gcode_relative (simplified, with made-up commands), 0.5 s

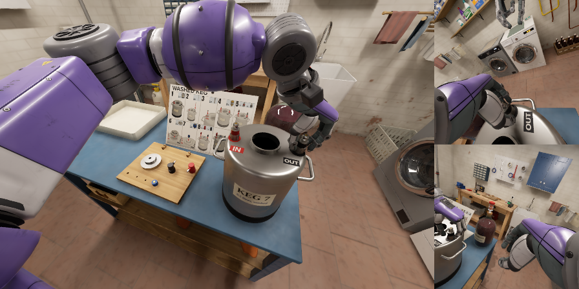R 435 -314 392, 17 32 -93, 97 10 21, 20, tips 15 29 125, 24 64 125, 6 64 125, -10 40 66. L 482 -85 288, 0 0 -100, -49 87 0, 28, tips 15 -25 124, 24 -68 125, 6 -68 125, -10 -41 63. Base. Head 18 43. Camera 176 27 523, 70 23 -68, 32 -95 0

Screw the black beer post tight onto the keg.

T1 G91 G1 X0.0 Y0.0 Z0.0 A0.0 B0.0 C0.0 S20.0
T2 G91 G1 X-0.9 Y-1.4 Z0.1 A-0.1 B0.1 C54.8 S27.7
T2 M100 (ring) 0.0 0.3 1.2
